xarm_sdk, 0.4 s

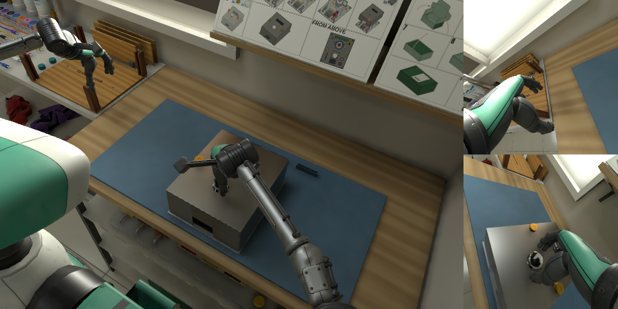R 476 -123 142, 0 -1 -100, 76 65 -1, 56, tips 15 11 124, 24 82 125, 6 82 125, -10 40 66, -22 39 60. L 583 377 170, 0 -1 -100, -97 -26 0, 79, tips 15 0 124, 24 -94 125, 7 -94 126, -10 -40 66, -22 -39 60. Base. Camera 40 -391 811, 58 32 -75, 52 -85 4
right.set_servo_cartesian([476.3, -123.4, 141.7, -179.6, 0.5, 130.2])
right.set_gripper_position(497)
right.move_thumb(15.1, 11.0, 124.5)
right.move_index(24.2, 82.0, 125.1)
right.move_middle(6.5, 82.1, 125.5)
right.move_ring(-9.9, 40.3, 66.5)
right.move_little(-21.6, 39.0, 59.8)
left.set_servo_cartesian([582.9, 376.9, 170.3, 179.9, -0.6, -74.8])
left.set_gripper_position(696)
left.move_thumb(14.5, 0.0, 124.1)
left.move_index(23.9, -93.6, 124.9)
left.move_middle(6.7, -93.7, 125.6)
left.move_ring(-9.8, -40.0, 66.1)
left.move_little(-21.7, -38.7, 59.7)
base.move(0.0, 0.0, 0.0)

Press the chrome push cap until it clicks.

right.set_servo_cartesian([476.5, -123.3, 132.2, -179.6, 0.4, 130.2])
right.set_gripper_position(489)
right.move_thumb(15.0, 12.5, 124.4)
right.move_index(24.2, 80.5, 125.1)
right.move_middle(6.5, 80.6, 125.4)
right.move_ring(-9.9, 40.3, 66.6)
right.move_little(-21.4, 39.1, 59.9)
left.set_servo_cartesian([582.9, 376.6, 170.3, 179.9, -0.6, -74.8])
left.set_gripper_position(698)
left.move_thumb(14.3, -0.3, 124.3)
left.move_index(24.0, -94.0, 125.0)
left.move_ring(-9.9, -40.3, 65.5)
left.move_little(-21.5, -38.7, 59.7)
